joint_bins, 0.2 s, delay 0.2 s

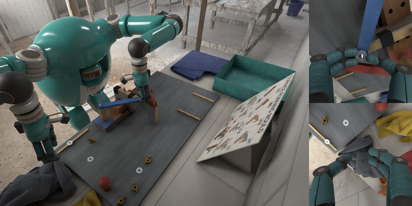R joints 104 106 -60 113 -70 98 -109, 421 -390 198, -1 0 -100, 82 -58 0, 34, tips 0 -27 145, 12 25 146, -12 24 146. L joints 120 44 -72 105 -80 93 -122, 440 4 135, 0 0 -100, -86 50 0, 14, tips 0 19 130, 12 -12 131, -12 -12 131. Torso joints 376. Base. Camera 871 -473 686, -45 59 -67, 81 59 -2

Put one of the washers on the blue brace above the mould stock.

128 128 128 128 128 128 128 69 128 128 128 128 128 128 128 128 128 129 128 128 128 129 128 128 24 128 131 129 128 126 129 128 125 129 128 128 128 128
